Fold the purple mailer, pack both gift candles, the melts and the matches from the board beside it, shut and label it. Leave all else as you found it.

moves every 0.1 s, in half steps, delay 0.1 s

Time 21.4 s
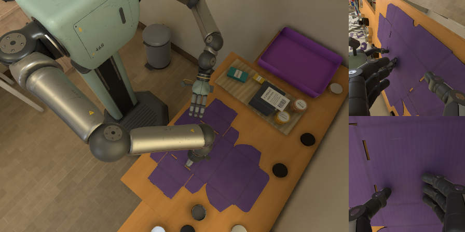C569 R525734293500600500562500578057t500462645i523535647m500536647r477536647e461626281 L528720342481561423515579559063t500541645i523461647m500461647r477461647e528677470

Ri500500501 L510520523501536502500
L511514517500534500500
Ri500501501 L507510512500528500500
L504506505501516502500
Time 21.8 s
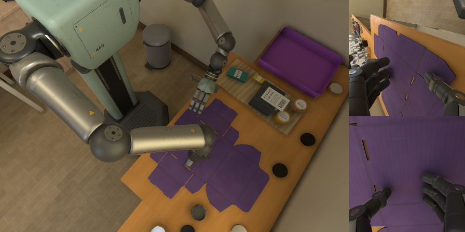C569 R525734293500600500563500578057t500462645i523535647m500536647r477536647e461626281 L530725348461561431531579553063t500541645i523461647m500461647r477461647e534673467

Rm500499500
L499500498502500499500
hold
Ri500502501
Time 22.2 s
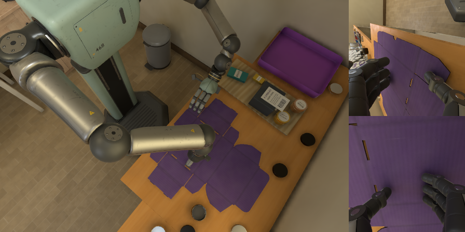C569 R525734293500600500563500578057t500462645i523535647m500536647r477537647e461626281 L530725349456561434534579551063t500541645i523461647m500461647r477461647e535672465

Rm500498501
Rr500498500
L501502494
hold
Ri500503501m500498500 L501502494
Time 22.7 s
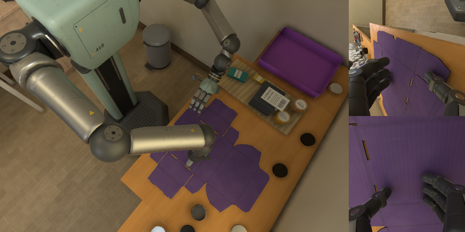C569 R525734293500600500563500578057t500462645i523535647m500536647r477537647e461626281 L530725349456562434534579551063t500541645i523461647m500461647r477461647e535672465

hold
hold
hold
L496470498500484500500
L490444497500468500500
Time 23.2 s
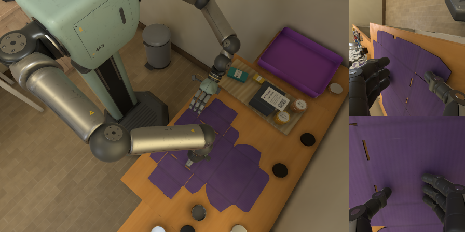C569 R525734293500600500563500578057t500462645i523535647m500536646r477537646e461626281 L530725349456562434534579551063t500541645i523461647m500461647r477461647e536673464

Ri500504501m500497501r500497500 L473444498500462500500
L455458495500462500500
L438470492500462500500
L431478490500462500500
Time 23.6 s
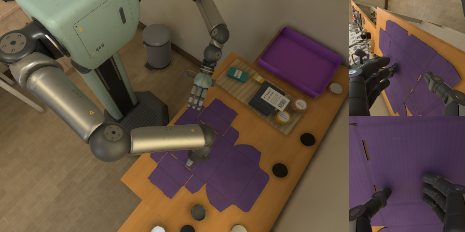C569 R525734293500600500563500578057t500462645i523535647m500536647r477536646e461626281 L525715348475562425520579558063t500541645i523461647m500461647r477461647e530671475

Rt500506500 L435486488500464500500
Ri500504501 L440492486500464500500
L456500486499462498500
Ri500505501 L469506483499462498500
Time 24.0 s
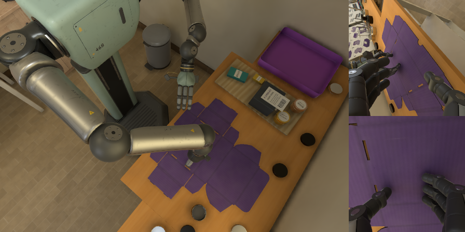C569 R525734293500600500563500578057t500463645i523535647m500537647r477535646e461626281 L512711346496562421503579562063t500541645i523461647m500461647r477461647e519677478

L481512482500462500500
Rr500499501 L487518480500462500500
Rr500500501 L491522482499464498500
Rm500496501 L496524482500462497500
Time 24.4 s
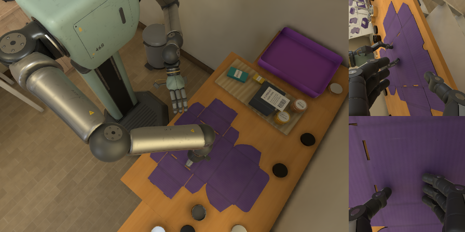C569 R525734293500600500563500578057t500463645i523535647m500537647r477535646e461626281 L507713343518561423485579559063t500541645i523461647m500461647r477461647e492691476

Rm500496500 L499526483502462499500
Rt500505500 L500530480502462499500
Rm500495500 L502536480502464496500
L502540483502468496500
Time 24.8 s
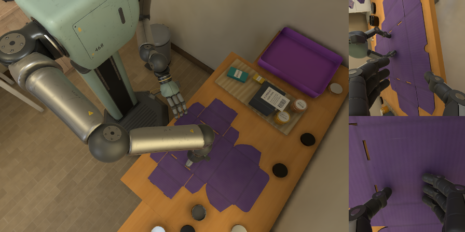C569 R525734293500600500563500578056t500463645i523536647m500537647r477535647e461626281 L507718340538561431469579553063t500541645i523461647m500461647r477461647e456698462

Rr500501500 L505538486502480499500
Rt500504500 L507536492
L506524495
Rm500494500
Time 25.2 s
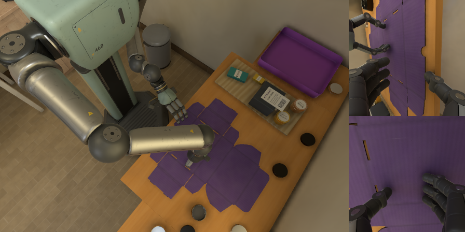C569 R525734292500600500563500578056t500463645i523536647m500537647r477536647e461626281 L507727337548562438461579548063t500541645i523461647m500461647r477461647e447698453

L503504498
Rt500503500 Lt500504501
hold
R497530502500500500500m500494500 L508502494t500505501
R496532501 L514502492t500506501
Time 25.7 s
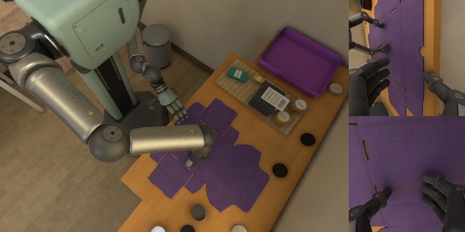C569 R525734293500600500563500578056t500463644i523536646m500537647r477535647e461627281 L507727337548562438461578549060t500538645i523461647m500461647r477461647e447698453

R494532502500498500500t500503501i500505501m500494500 L517502489
R494534502r500502500 L517502489499502498500t500506500
R494536505501496502500 L517502489t500506500
R494538505501494502500m500493500 L519502488t500506500
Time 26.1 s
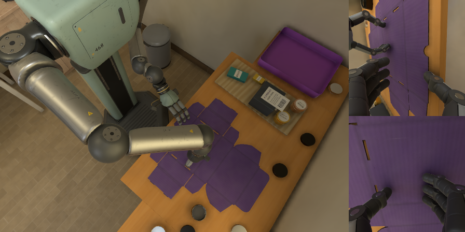C569 R525734293501600500563500578056t500463644i523536646m500537647r477536647e461627281 L509727336548562438462579549062t500540645i523461647m500461647r477461647e449699452

R492538506500494500500t500502501 L520498490
R491538505500494500500i500503501 L518496491
R491538505501494502500m500496500 L517494492t500501501
Ri500501501r500499500 L515492493t500499501
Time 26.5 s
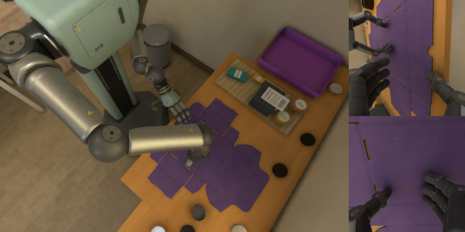C569 R525734293501600499560500580054t500463645i523539646m500534646r477537646e461626281 L510726335547563438461578549068t500547645i523461647m500461647r477461647e450700450

R489538506501494502500i500500501 L513490495t500496501
Rm500498500 L513490495499502496500t500493501
Ri500499502 L512490493t500491500
Ri500498502m500499501 L512490493t500489500
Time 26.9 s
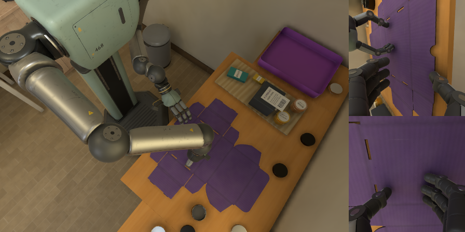C569 R525734293500600499559500581053t500463645i523539646m500533646r477536646e461626281 L511724335547563438461578549072t500550645i523461647m500461647r477461647e449700449

Ri500497502m500500501 L512490493t500487500
Rt500502502m500501501 L512492493t500485500
Ri500496502 L512492493t500483500
Rm500502501 Lt500482499
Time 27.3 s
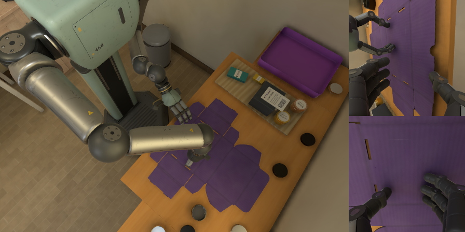C569 R525734293500600500559500581053t500463645i523539647m500533647r477536646e461626281 L511723335547563438461577550071t500550645i523461647m500461647r477461647e449700448

Rt500501501i500495501m500503500 L514494492t500481499
Lt500481498
Ri500494501m500504500 L514492489t500481498
L511490489t500480498
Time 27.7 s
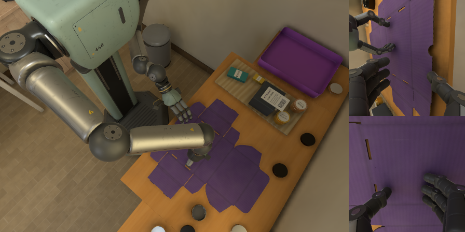C569 R525734293500600499559501581054t500462645i523538647m500534647r477536646e462626281 L511723335547564439461577550067t500546645i523461647m500461647r477461647e449700447

Rm500503500 L510488487
Ri500494501 L512490486t500481498
L512490486t500481498
Rt500502500i500494501 L513488485
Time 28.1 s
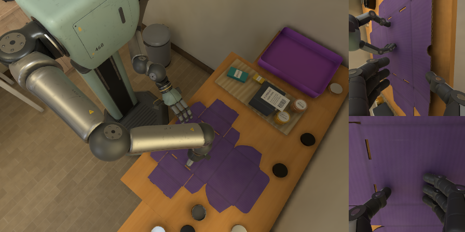C569 R525734293500600499559501581057t500462645i523538647m500537646r477536646e462626281 L512722335547564439461577550065t500543644i523461647m500461647r477461647e449700447

Ri500493501m500500501 L513488485t500481499
L513488485
L514486482495504494500
R488538501501500502500 L515486480
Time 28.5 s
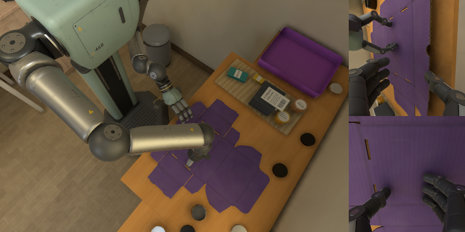C569 R525734293501600500559500581058t500461645i523537647m500536647r477536646e462626281 L512720335547564439461577551062t500541645i523461647m500461647r477461647e448700445

Ri500493501 L517486479495506497500
Rt500504500 L518488478495506497500t500488499
R488538501t500504501 L511488489498508497500t500507501
R488538501500500500500i500493501 L508484491499512498500t500513501
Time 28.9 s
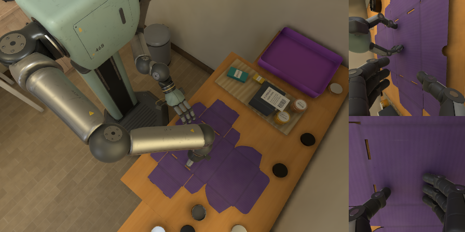C569 R525734293500600500560500580058t500461645i523537647m500536647r477536646e461626281 L515717332545562436464578551048t500527644i523461647m500461647r477461647e452701444

Rm500499500 L515480483497518500500t500513501
Ri500492501 L521478476497524500500
L523482474500524500500
L521488476500522500500e550508499
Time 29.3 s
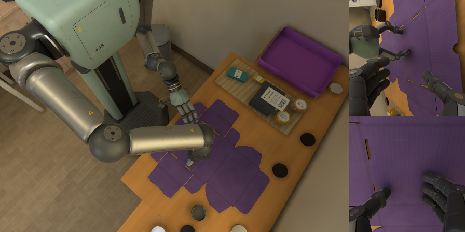C569 R525734293500600500560500580057t500461645i523537647m500536647r477536646e461626281 L518713328536561430472579554061t500539645i523461647m500461647r477461647e461703447

L519492475500522500500e542508485
Rt500505501i500492500 L521498476500522500500t500501500e541508468
R490538500 L523506474501524502500e554508458
R490538500500502500500 L525512473501526502500e565506454
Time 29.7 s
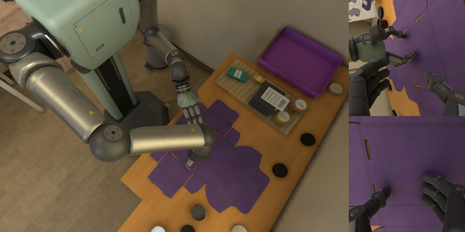C569 R525734293500600500560500580057t500461645i523537647m500536647r477536646e461626281 L523711323525561425482579558062t500541645i523461647m500461647r477461647e472705444

R492538499500504500500 L532518480501528502500e571502457
R492534499500506500500 L539528492500530503500e575498472
R492532496502506499500t500506500 L540534499500526503500
R492532496502506499500 L534536498
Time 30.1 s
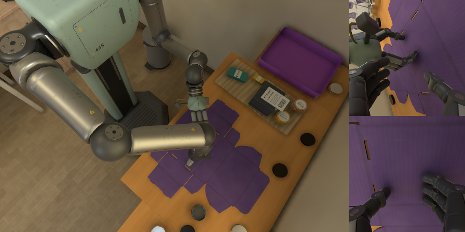C569 R526734293500600499561501579057t500461645i523535646m500536646r477536646e462626282 L530716320509561422493579561062t500541645i523461647m500461647r477461647e486705436

R493530498t500506500 L523528494
R493530498502504499500 L511518494
Ri500495501 L498502507502504499500
L485488530502512499500
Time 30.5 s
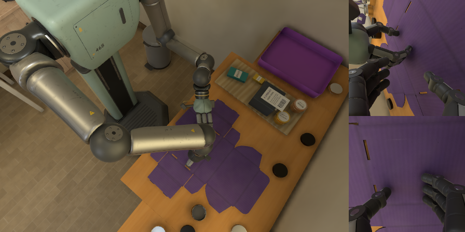C569 R526734293500600500563500578057t500462645i523534646m500536646r477536646e462627281 L534721320506561421495579561062t500541645i523461647m500461647r477461647e491705436

Rt500506501i500496501 L479478544500518500500
L477476548500520500500e541484546
Ri500497501 L481488553500524500500e563472570
L489508564501530502500e575458589
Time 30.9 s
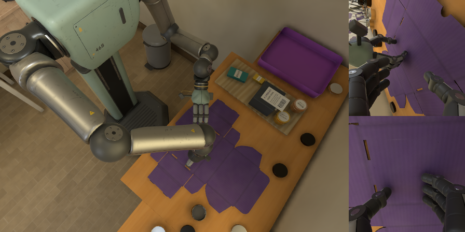C569 R525734293500600500563500578056t500462645i523534647m500536647r477536646e462627281 L530716330497561421504579561062t500541645i523461647m500461647r477461647e497703443

L499524567500536503500e575448583
Ri500497500 L507530558500538503500e570450560
Rt500505500i500498500 L512530544500538500500e570452534
L513524530500538500500e571454513
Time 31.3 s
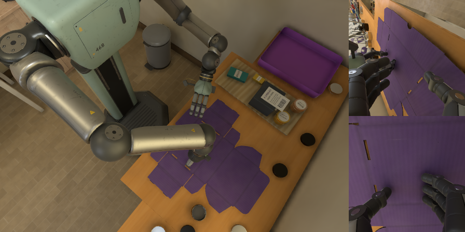C569 R526734293499600500563501578056t500462645i523534647m500536646r477536646e462627281 L529722343476561425519579558062t500541645i523461647m500461647r477461647e512693459

L512518521500536500500e568454500
Ri500499501 L509514518501534502500e564458491
L505510513501524502500e548468490
Ri500499501 L504504505502510499500
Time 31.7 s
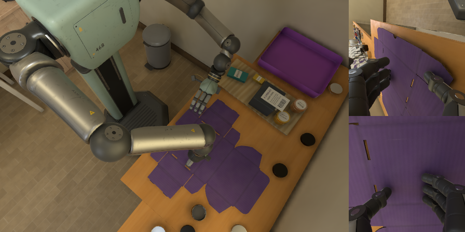C569 R525734293500600500563501578057t500462645i523535646m500536646r477536646e462626281 L531725348457561434533579551062t500540645i523461647m500461647r477461647e527683460

Ri500500501 L500502500502504499500t500502500
hold
Lt500503500
Rr500500501 L499484498500490500500e498492520
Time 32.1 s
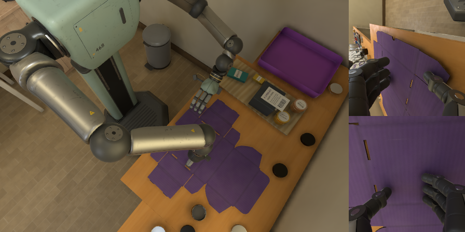C569 R525734293500600500563500578057t500463645i523535646m500537646r477536646e461627281 L531725349455562435535579551061t500540645i523461647m500461647r477461647e530681460

Ri500501501m500498501 L496456498500476500500t500504500e494480548
Rt500504500 L483444498500466500500t500501500e482484558
L461452495500462500500
L445466492500462500500t500499500
